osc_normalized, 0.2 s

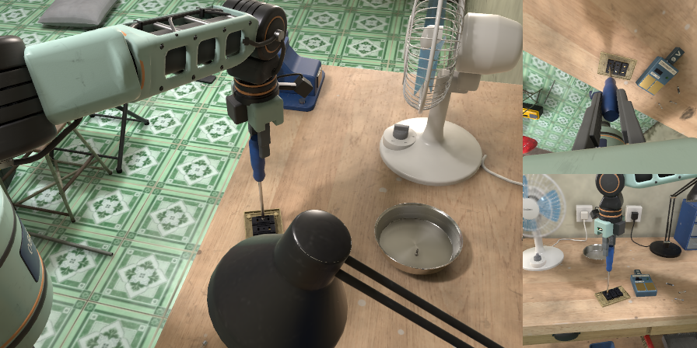R 570 -183 183, 0 0 -100, -3 -100 0, 19. Camera 269 -782 775, 32 65 -69, 87 -49 -5

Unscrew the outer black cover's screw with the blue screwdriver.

[-0.004, -0.013, 0.002, 0.003, -0.004, -0.615, 1.00]
